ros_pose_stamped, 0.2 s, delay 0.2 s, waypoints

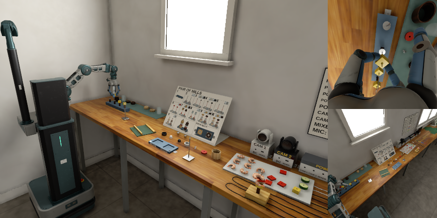R 76 -659 988, 0 1 -100, -56 -83 0, 23, tips 0 -23 158, 107 0 151, 0 20 158, -107 0 151. Base. Camera -1784 415 1558, 68 -66 -33, -69 -72 2
pose: {position: {x: 0.0763, y: -0.6594, z: 0.9875}, orientation: {x: -0.957, y: 0.292, z: 0.001, w: 0.003}}
gripper: {position: 0.0234}
thumb: {thumb_x: 0.0000, thumb_y: -0.0225, thumb_z: 0.1575}
index: {index_x: 0.1067, index_y: 0.0000, index_z: 0.1510}
middle: {middle_x: 0.0000, middle_y: 0.0199, middle_z: 0.1577}
ring: {ring_x: -0.1068, ring_y: 0.0000, ring_z: 0.1508}
base: {forward: 0.0000, left: 0.0000, turn_left: 0.000}

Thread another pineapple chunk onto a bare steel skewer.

pose: {position: {x: 0.0768, y: -0.6592, z: 0.9388}, orientation: {x: -0.957, y: 0.290, z: 0.001, w: 0.001}}
gripper: {position: 0.0085}
thumb: {thumb_x: 0.0000, thumb_y: -0.0180, thumb_z: 0.1557}
index: {index_x: 0.1066, index_y: 0.0000, index_z: 0.1511}
middle: {middle_x: 0.0000, middle_y: 0.0122, middle_z: 0.1546}
ring: {ring_x: -0.1065, ring_y: 0.0000, ring_z: 0.1510}
base: {forward: 0.0003, left: 0.0000, turn_left: -0.001}
